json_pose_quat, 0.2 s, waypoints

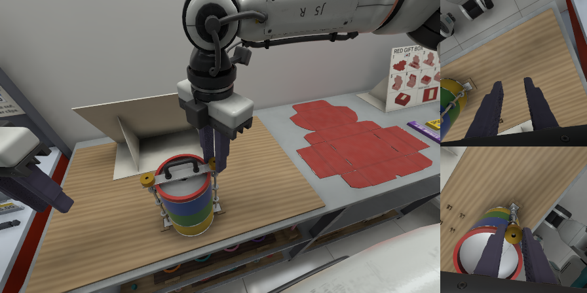R 388 -109 234, 0 0 -100, -91 -42 0, 26. L 405 202 225, 0 -1 -100, 39 92 0, 34. Base. Head -21 45. Camera 146 -29 534, 66 -25 -71, -36 -93 0
{"right": {"position": [0.388, -0.109, 0.234], "rotation": [0.000, -0.842, 0.540, -0.001], "gripper": 0.026}, "left": {"position": [0.405, 0.202, 0.225], "rotation": [0.001, 0.197, 0.980, -0.003], "gripper": 0.034}, "base": [0.000, 0.000, 0.000], "head": [-0.365, 0.785]}

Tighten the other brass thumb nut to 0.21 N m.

{"right": {"position": [0.388, -0.109, 0.235], "rotation": [0.000, -0.529, 0.849, -0.001], "gripper": 0.010}, "left": {"position": [0.404, 0.201, 0.225], "rotation": [0.000, 0.194, 0.981, -0.002]}, "head": [-0.349, 0.785]}
